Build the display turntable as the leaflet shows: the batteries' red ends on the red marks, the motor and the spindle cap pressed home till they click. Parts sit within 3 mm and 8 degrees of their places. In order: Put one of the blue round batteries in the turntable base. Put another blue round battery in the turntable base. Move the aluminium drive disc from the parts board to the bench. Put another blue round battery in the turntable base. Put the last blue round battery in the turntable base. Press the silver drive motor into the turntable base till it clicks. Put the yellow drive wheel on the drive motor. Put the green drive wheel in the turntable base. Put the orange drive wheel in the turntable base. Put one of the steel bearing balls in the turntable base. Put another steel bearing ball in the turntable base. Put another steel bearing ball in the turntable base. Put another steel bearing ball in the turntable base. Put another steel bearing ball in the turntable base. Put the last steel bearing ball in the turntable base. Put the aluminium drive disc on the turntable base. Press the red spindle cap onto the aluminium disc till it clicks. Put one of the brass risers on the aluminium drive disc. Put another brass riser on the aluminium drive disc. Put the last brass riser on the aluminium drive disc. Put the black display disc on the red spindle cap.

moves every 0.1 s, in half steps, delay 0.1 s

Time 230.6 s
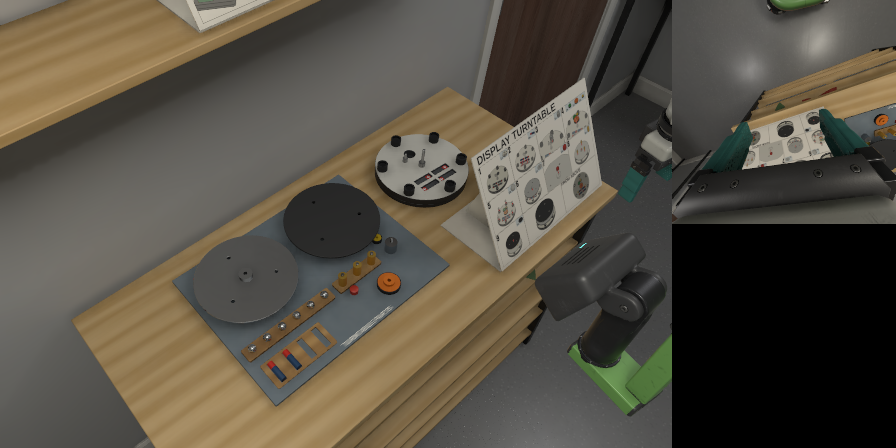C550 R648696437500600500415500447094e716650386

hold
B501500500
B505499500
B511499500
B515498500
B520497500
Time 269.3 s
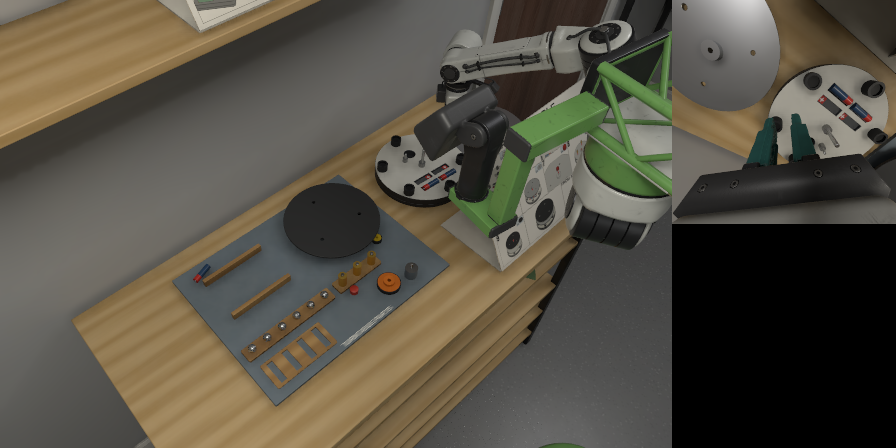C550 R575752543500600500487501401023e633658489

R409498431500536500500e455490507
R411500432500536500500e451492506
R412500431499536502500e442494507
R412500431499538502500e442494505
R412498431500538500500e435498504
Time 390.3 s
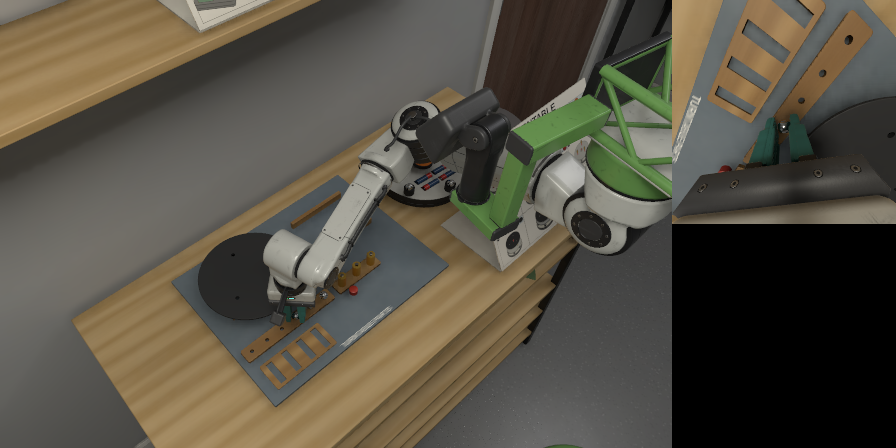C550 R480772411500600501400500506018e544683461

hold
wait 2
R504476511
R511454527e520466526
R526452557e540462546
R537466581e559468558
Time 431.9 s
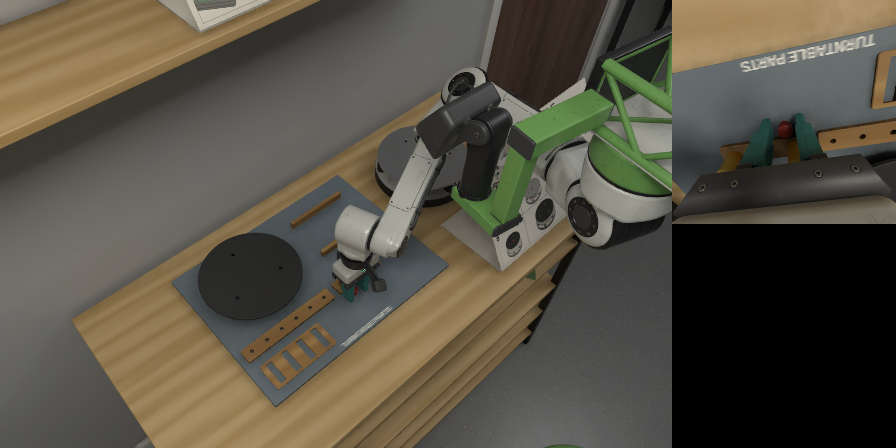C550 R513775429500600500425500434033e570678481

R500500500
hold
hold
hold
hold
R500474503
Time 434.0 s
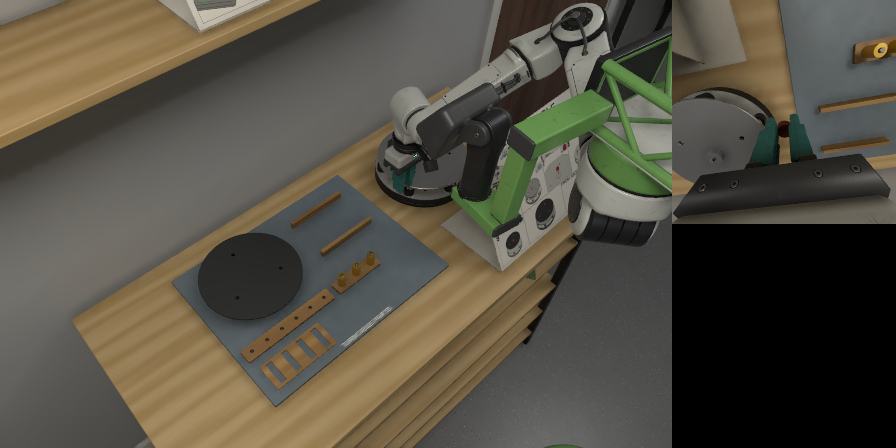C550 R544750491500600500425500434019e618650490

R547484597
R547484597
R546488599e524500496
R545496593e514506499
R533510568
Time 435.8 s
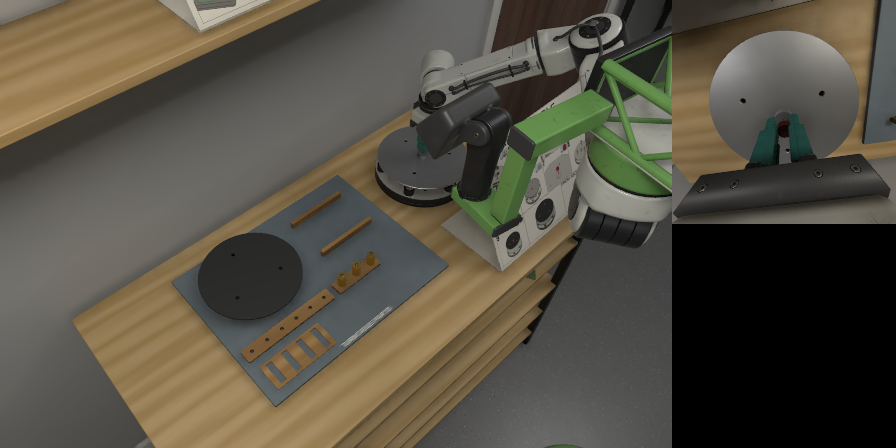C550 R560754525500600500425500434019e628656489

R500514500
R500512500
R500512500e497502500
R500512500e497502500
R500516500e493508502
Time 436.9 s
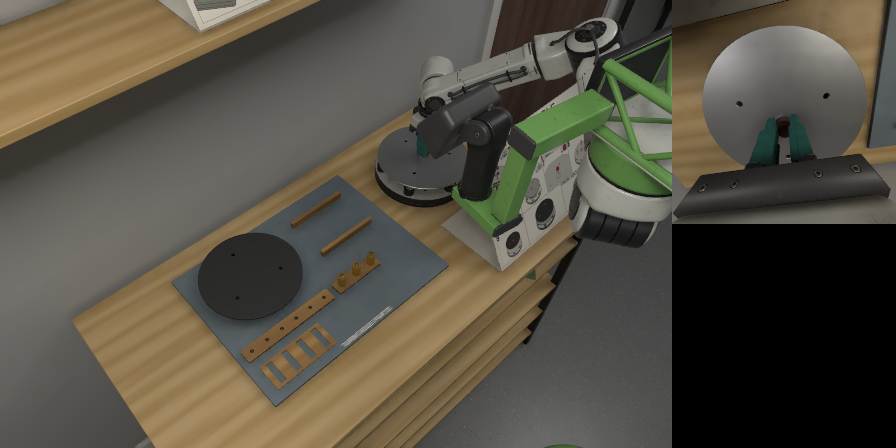C550 R560757525500600500425500434019e627657490

hold
R498494499
hold
hold
R498494499499500502512
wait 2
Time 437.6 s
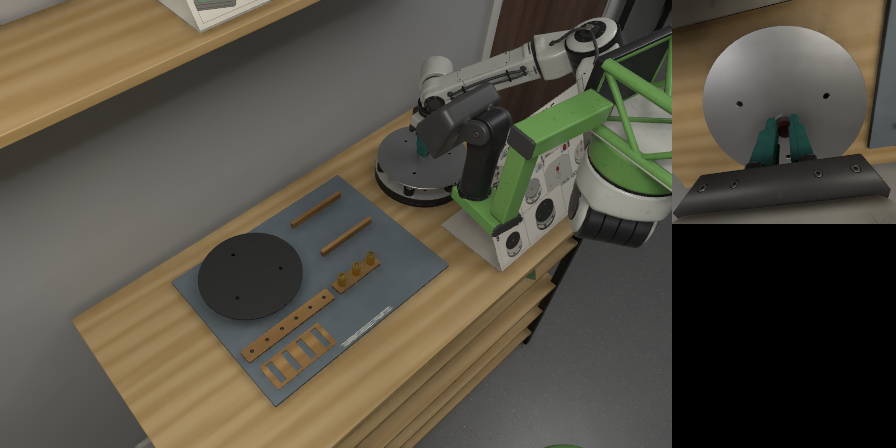C550 R560757525500600500425500434019e627657490

hold
hold
R503500500500500500500
hold
hold
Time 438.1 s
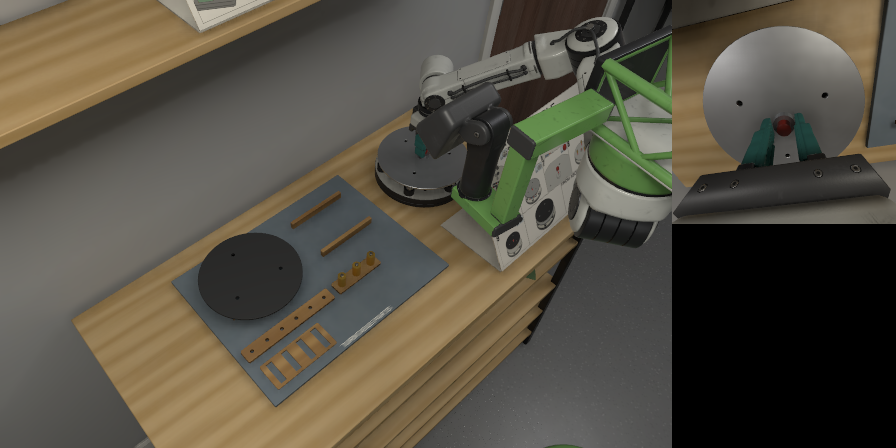C550 R560756525500600500425500434031e627657490

hold
R496478492
R490458477
R476464447e495464496
R462486420e486474499
R455502407e477490502
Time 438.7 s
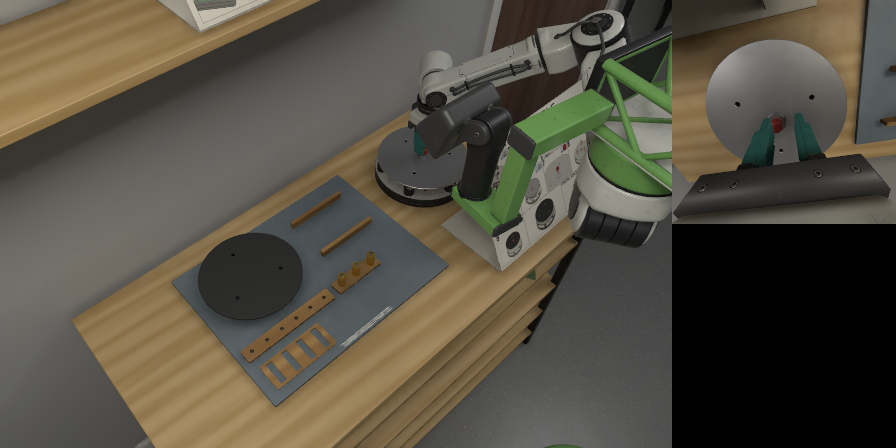C550 R558751520500600500425500434031e628652489

R454508404e472494503
R454512404
R454512404
R454512404
R454512404e452514505
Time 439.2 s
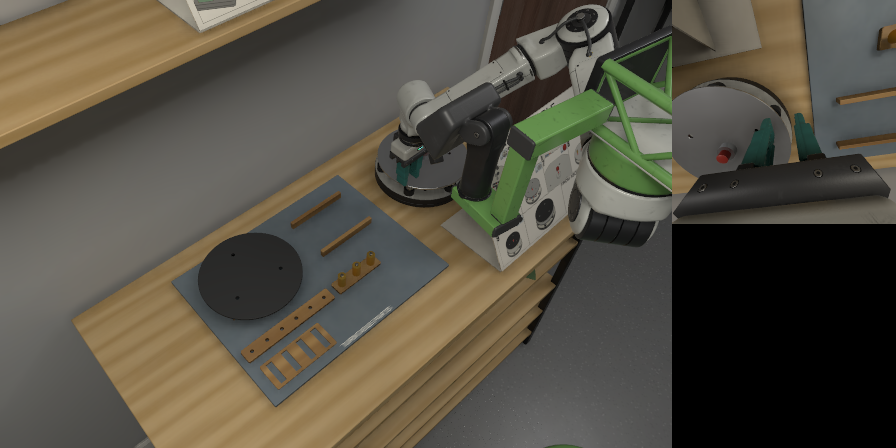C550 R545753494500600500425500434031e620651490

R454512404e443512503
R454512404e438516501
R454512404
R455512407
R455516407
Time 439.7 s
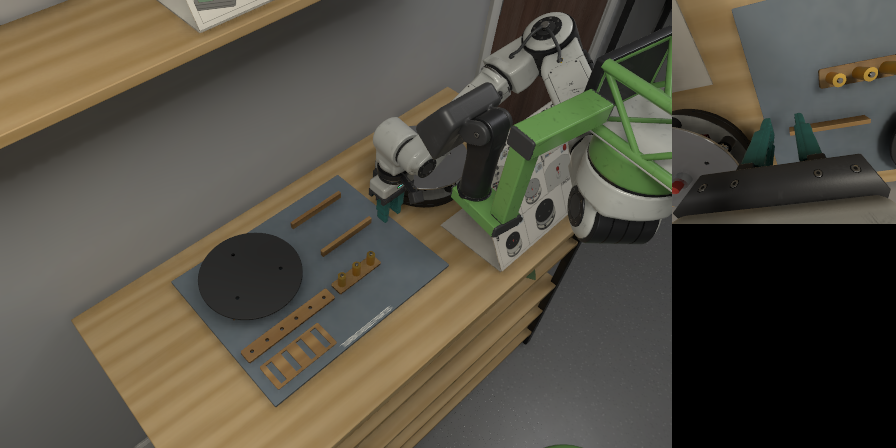C550 R532756468500600500425500434031e604656491

R458520412e426530489
R469524436
R483526463
R494518485
hold
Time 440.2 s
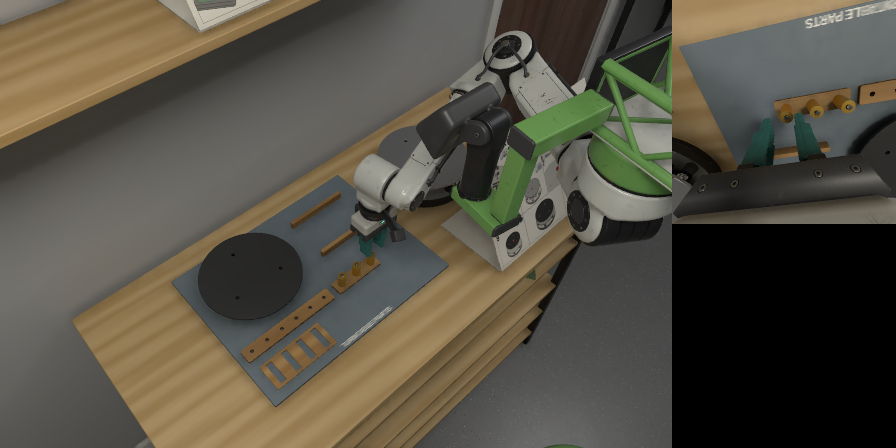C550 R523762449500600500425500434031e589664489

hold
hold
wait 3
R500514500
R500528500
R500534500
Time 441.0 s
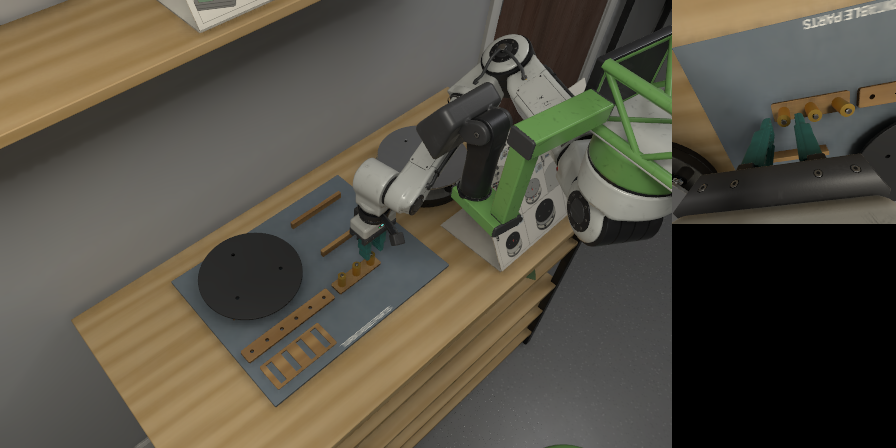C550 R523764449500600500425500434031e588666489

R499530502
R500518500
hold
hold
R500500500500500500470
hold
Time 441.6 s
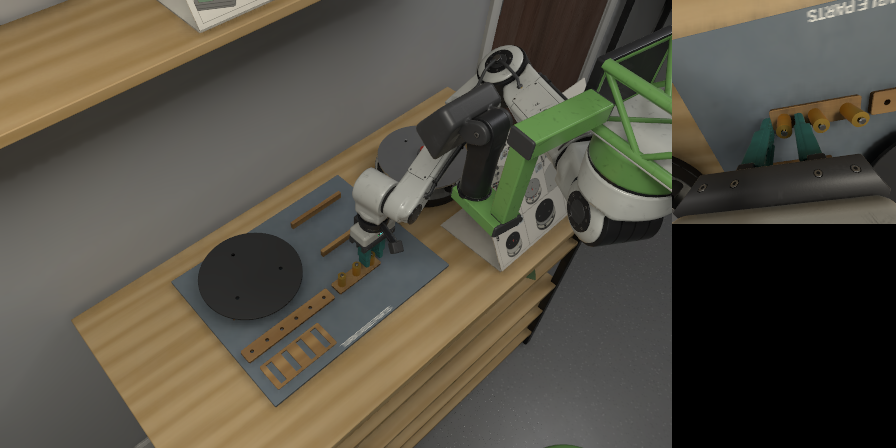C550 R523770449500600500425500434031e588671488

hold
hold
hold
hold
hold
hold
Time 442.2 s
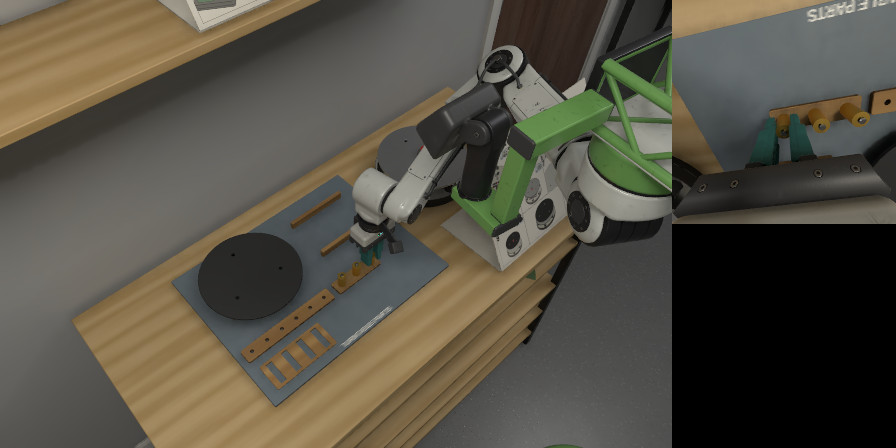C550 R523770449500600500425500434019e588671488

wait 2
R502474507e503474503
R508452519e516452505
R520446552
R528454582
R534468597
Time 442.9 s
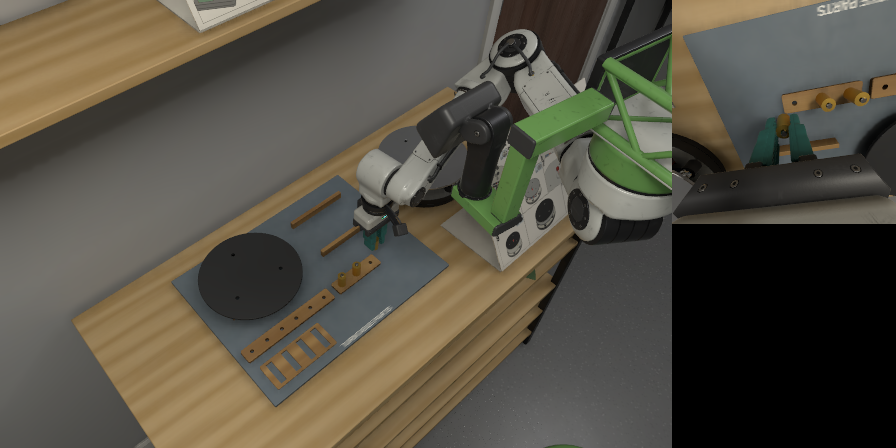C550 R525761457500600500425500434019e592663489

R536476601e565464506
R537480600e560466502
R540480600e554472500
R546478596e555476499
R552478594e557480497
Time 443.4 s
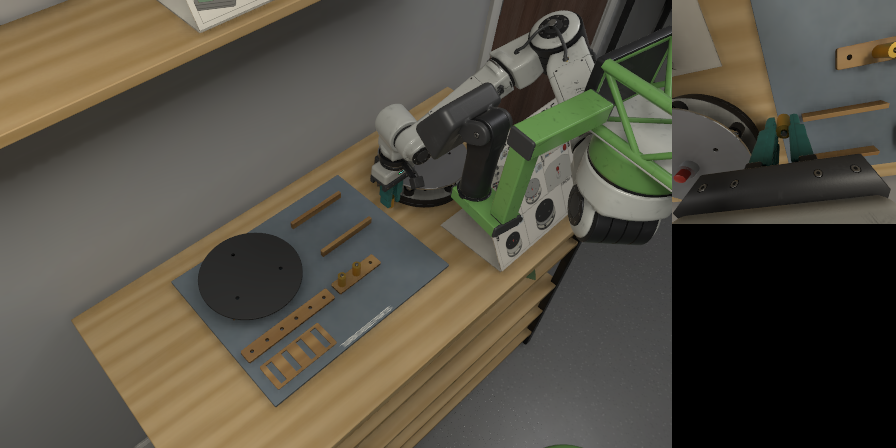C550 R536755484500600500425500434019e609654491

R559480589e556480494
R563480587e555482493
R568480584e556484491
R574480580e554488490
R578480576e554486487
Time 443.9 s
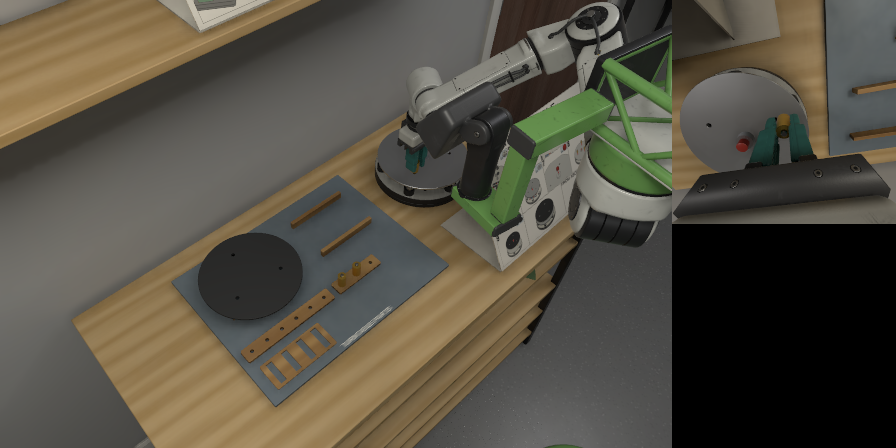C550 R553750507500600500425500434019e625649489

R579480571e553488486
R580486570e549498488
R575494566e542506490
R556510548e525510495
R531522528
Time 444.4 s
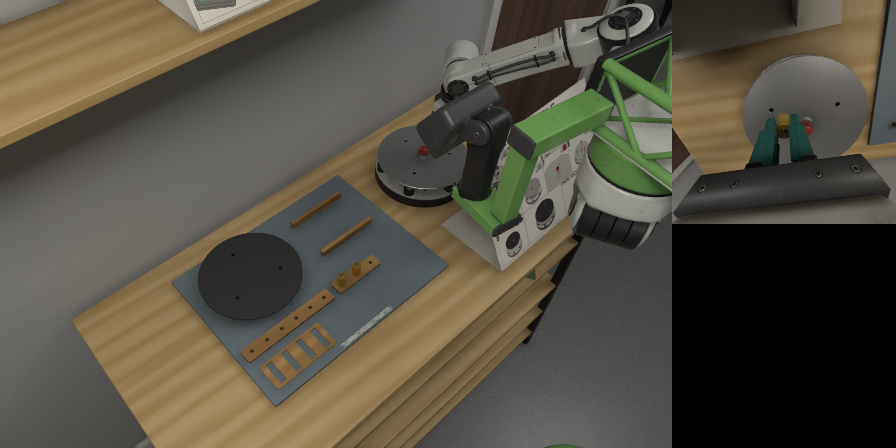C550 R574747526500600500425499434019e638648486

R514518511
hold
R500498500
hold
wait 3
R500514500
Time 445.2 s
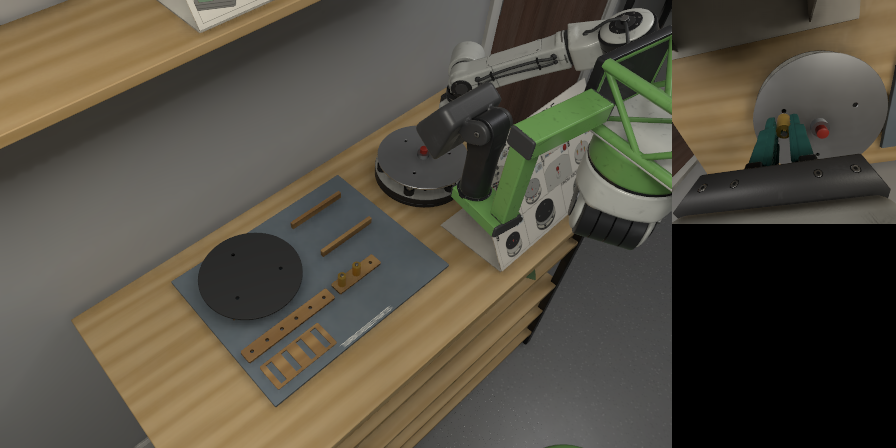C550 R577750528500600500425500434019e640651486

R500528500
R498530499
R500524497
R500518500
R500512500
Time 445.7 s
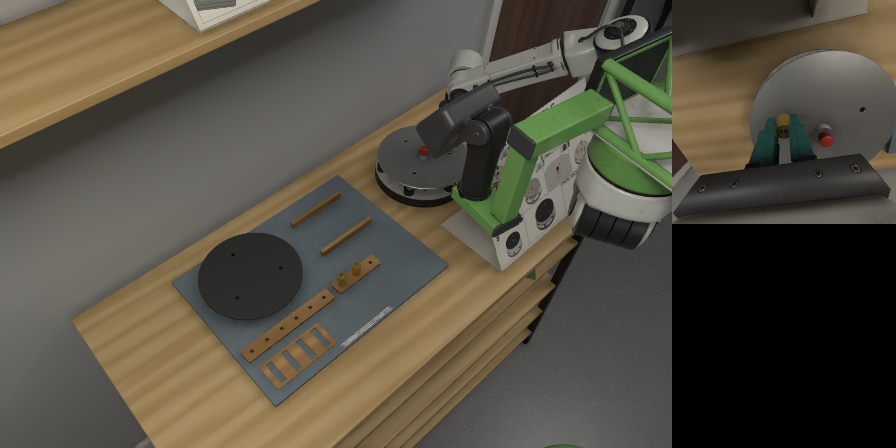C550 R577756528500600500425500434019e639655486

hold
hold
hold
R500500500500500500511
hold
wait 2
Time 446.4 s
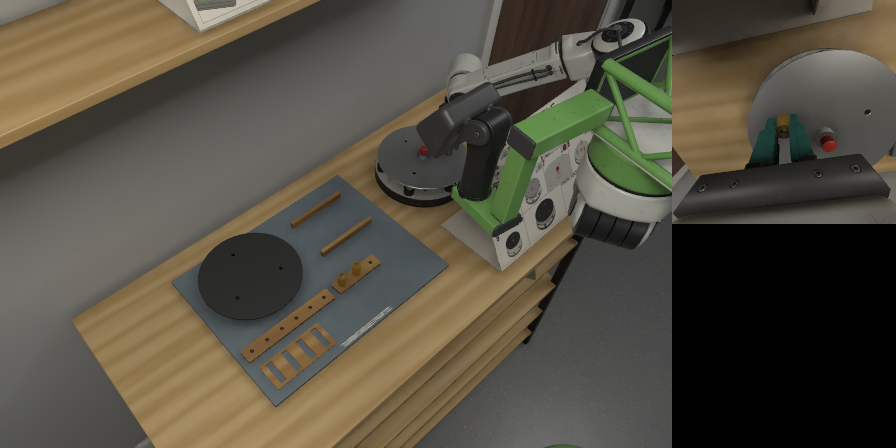C550 R577758528500600500425500434019e639656487

hold
hold
hold
hold
R500474500e504478495
R495450496e502462494
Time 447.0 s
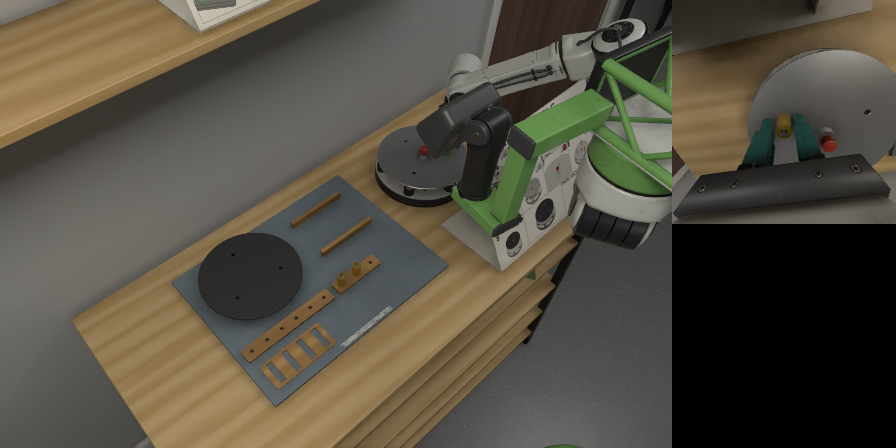C550 R577757528500600500425500434030e639656487

R472448475e493462497
R446464449500500500503e479470501
R428484434e464482507
R420502427e451498512
R417510428e446504513
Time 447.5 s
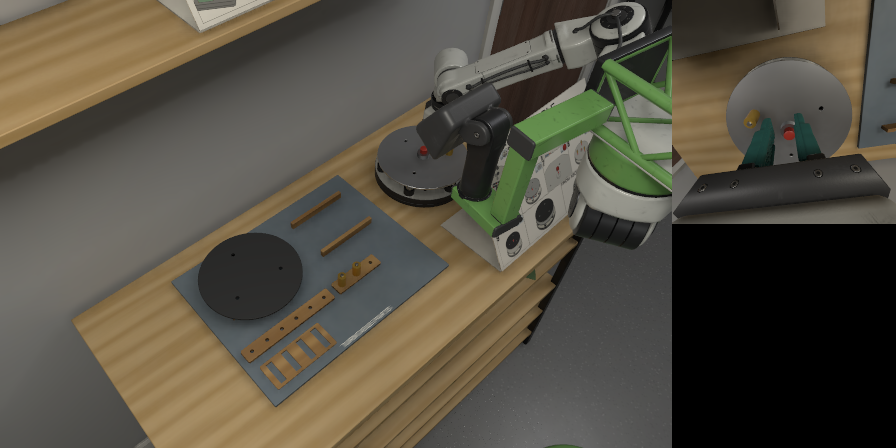C550 R564748517500600500425500434031e635648486

R420512424e442506512
R422512421e440510511
R425512418e438512509
R429512416e435514507
R433512412e439516505
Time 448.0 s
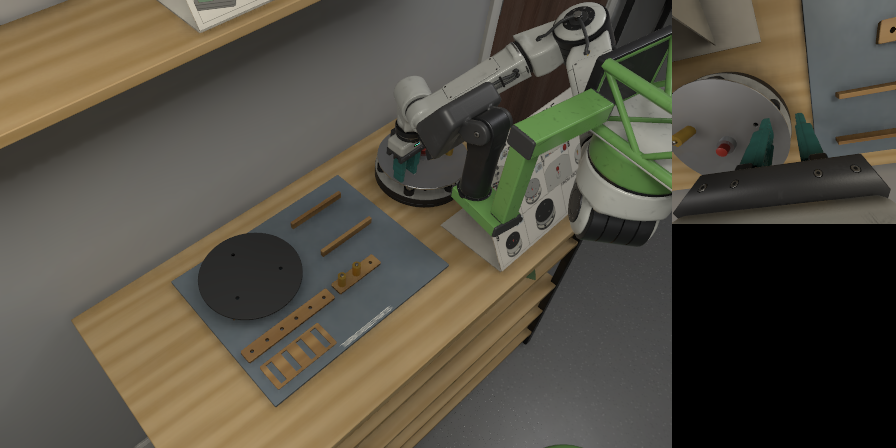C550 R543751496500600500425500434033e619650490

R439512407e439516502
R443512405e436516500
R449512402e437518498
R453512400e433518494
R457512401
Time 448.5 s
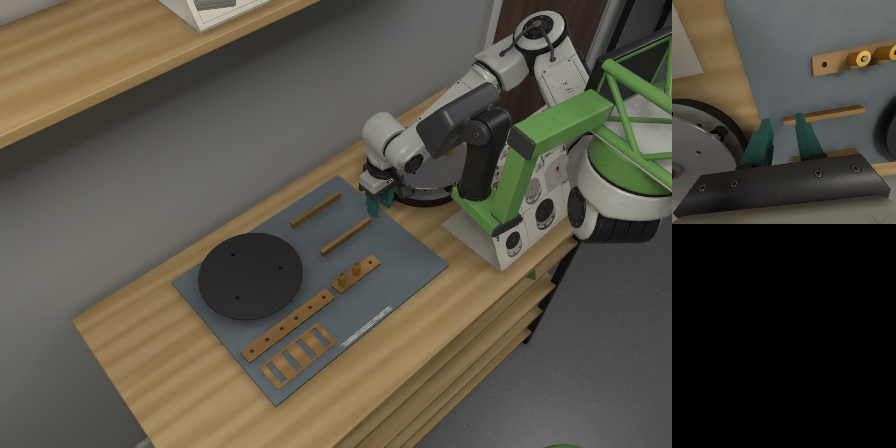C550 R527755471500600500425500434033e602654490

R458512399
R459516398
R462520404e430532482
R471526430e441528483
R484526459e464524491
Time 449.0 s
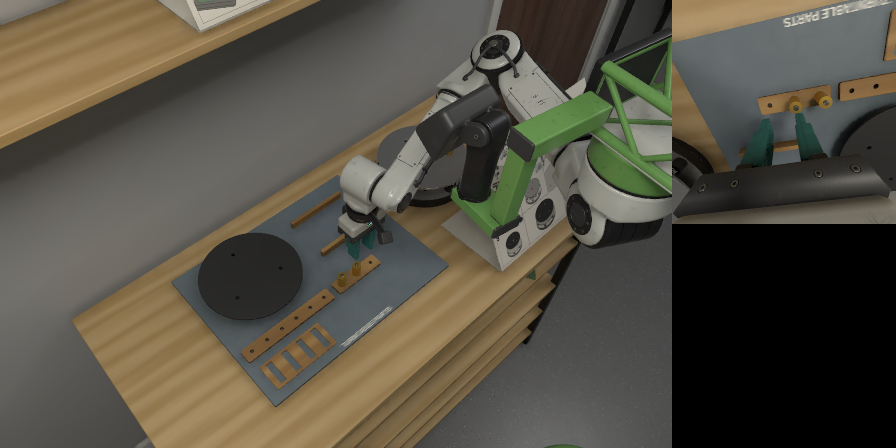C550 R515760445500600500425500434033e582662487

R494518482
hold
hold
hold
hold
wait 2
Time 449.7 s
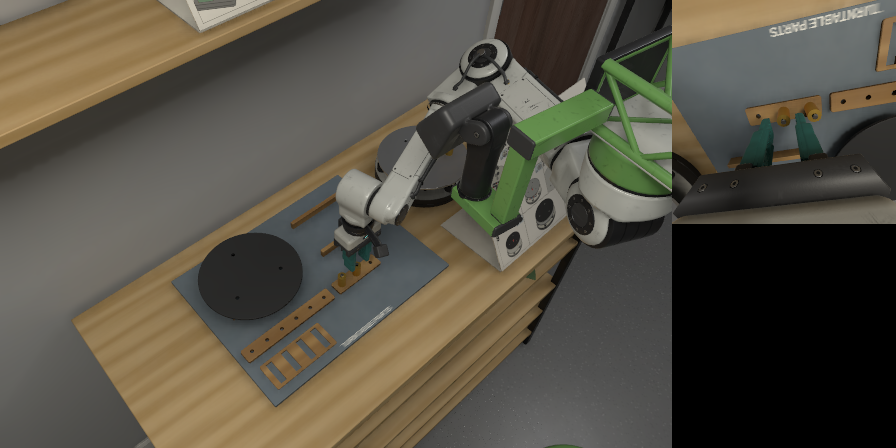C550 R514763441500600500425500434033e577665485

R500514500
R502528501
R500534500
R500530500
R500518500
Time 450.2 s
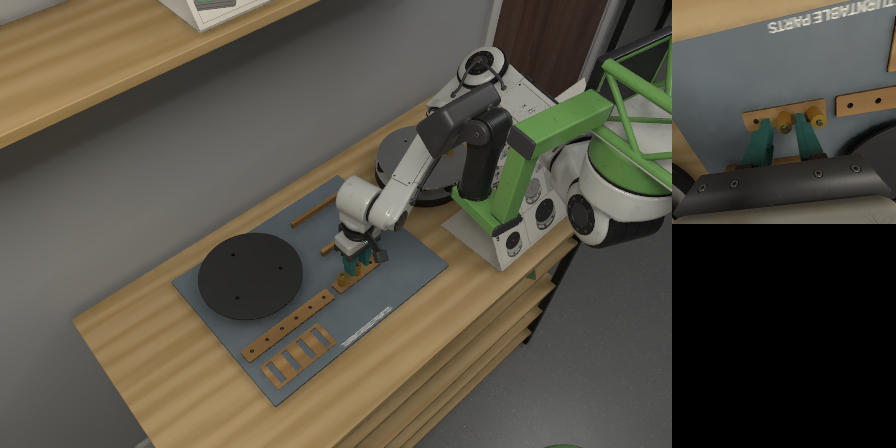C550 R514769441500600500425500434033e577669485

hold
hold
R500500500500500500467
hold
hold
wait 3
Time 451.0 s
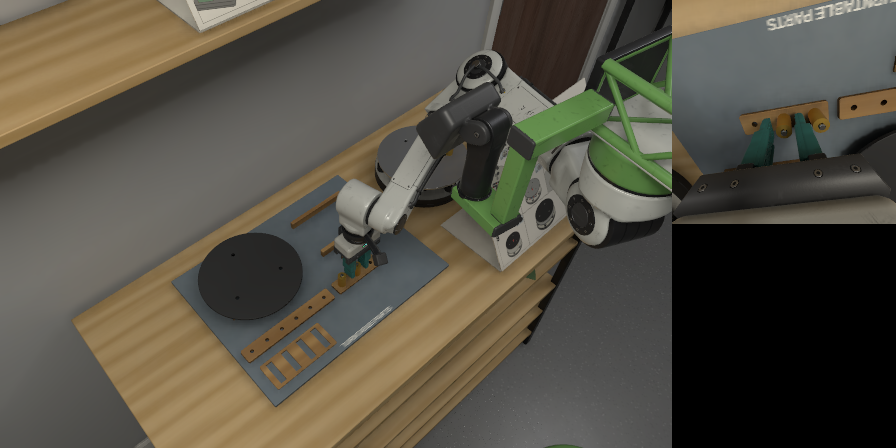C550 R514770442500600500425500434027e577671485

hold
hold
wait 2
R504478508e509478505
R508456522e518460509
R518452551
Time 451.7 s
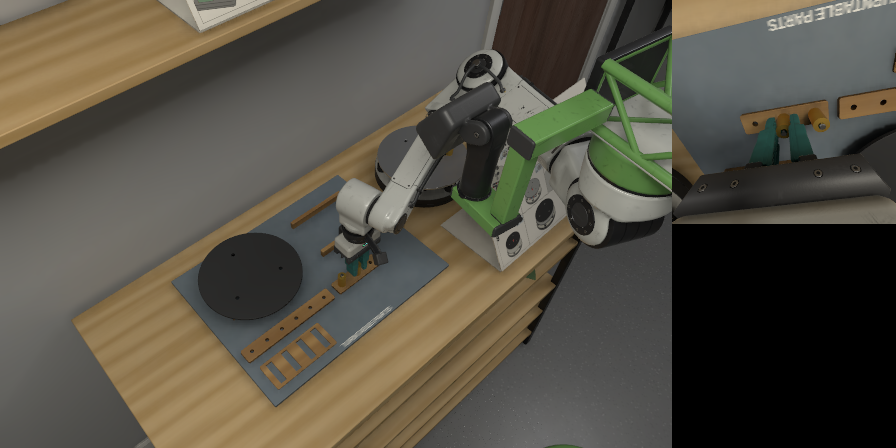C550 R514769442500600500425500434019e577670485

R527462578
R532472593e567462519
R533478596e561464514
R533482596e556468510
R534482597
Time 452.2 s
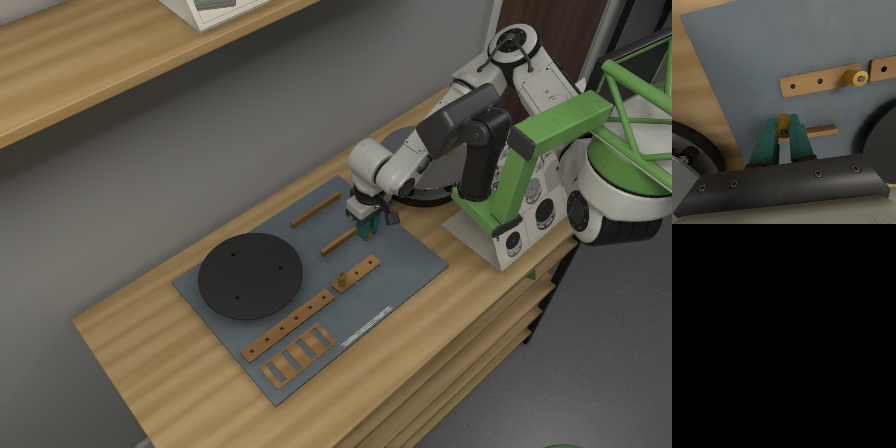C550 R521759462500600500425500434019e592659489

R534482597
R531480598
R533482596e540482502
R534482597e536486501
R534482597e531488500
